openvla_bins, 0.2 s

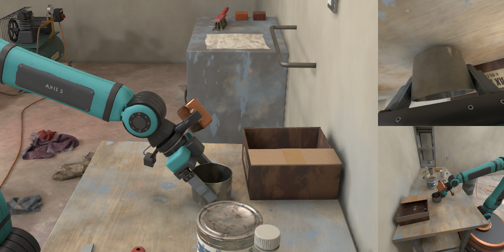R 54 133 1114, 67 71 21, 15 -41 90, 91. Camera 1498, -1 -91 -41

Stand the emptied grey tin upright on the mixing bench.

128 129 128 128 128 128 187
